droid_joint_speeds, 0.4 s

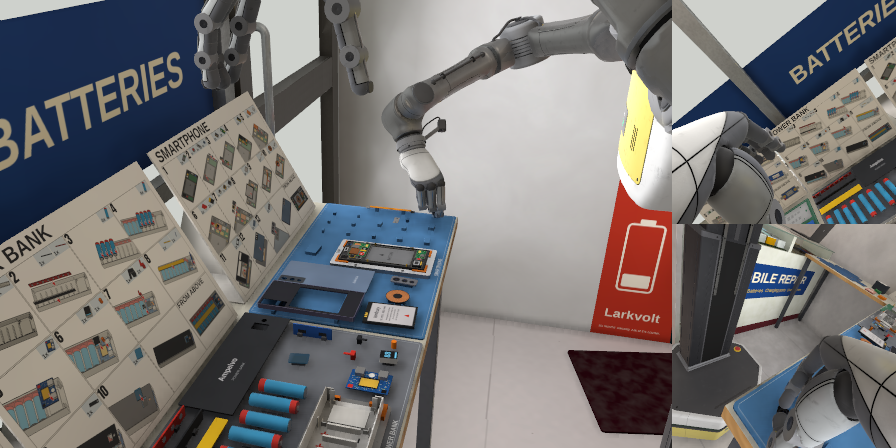R joints 47 67 -65 111 113 -69 -72, 443 -265 877, -17 -4 -98, -44 90 3, 0, tips 18 39 122, 19 62 124, 7 47 71, -11 45 63. L joints 16 94 27 117 94 -94 33, 483 505 1346, 0 0 -100, -100 0 0, 104, tips 9 10 133, 25 -112 135, 6 -113 135, -11 -113 131. Torso joints 793. Base. Camera 299 1016 1464, 25 -87 -43, -96 -27 -1

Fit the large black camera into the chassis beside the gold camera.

[0.01, 0.02, 0.02, 0.02, 0.02, -0.02, 0.01, 1.00, 0.000, 0.000, 0.000, 0.000, 0.000, 0.000, 0.000, 0.003, -0.005, 0.000, 0.002, -0.004, 0.00, 0.00, 0.00, 0.00, 0.00, 0.00, 0.00, 0.00, 0.000, 0.000, 0.000, 0.000, 0.000, 0.000, 0.000, 0.000, 0.000, 0.000, 0.000, 0.000, 0.000, 0.000, 0.000, 0.000]
